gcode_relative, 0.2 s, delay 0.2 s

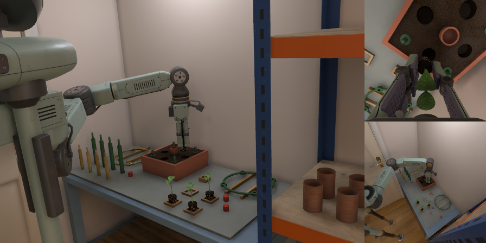R 764 -91 138, -1 -1 -100, 90 43 -1, 23. Base. Camera -314 -734 543, 83 50 -25, 49 -87 -7

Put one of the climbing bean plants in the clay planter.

G91 G1 X22.6 Y14.7 Z-7.2 A0.2 B-0.1 C-11.7 S22.0
